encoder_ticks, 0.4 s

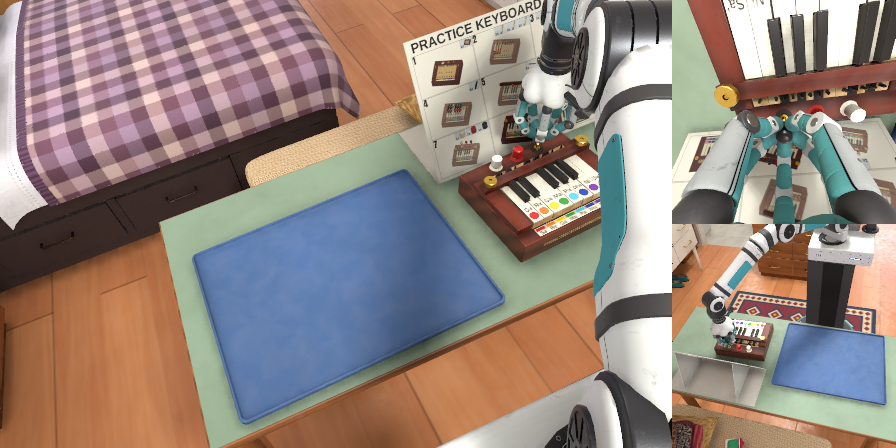R joints 33 70 48 0 61 -64, 665 -390 104, 0 0 -100, 85 52 0, 15, tips 0 -15 146, 15 -5 146, 9 13 146, -9 12 147, -14 -5 146. Torso joints 765. Base. Camera 46 195 826, 63 -14 -77, -36 -92 -13
2422,2848,2599,2050,2745,1316,15,0,-15,146,15,-5,146,9,13,146,-9,12,147,-14,-5,146,765,0,0,2048

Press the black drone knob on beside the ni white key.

2423,2860,2593,2048,2737,1317,0,0,-5,140,0,0,138,1,2,138,0,-2,138,0,-1,138,765,0,0,2048
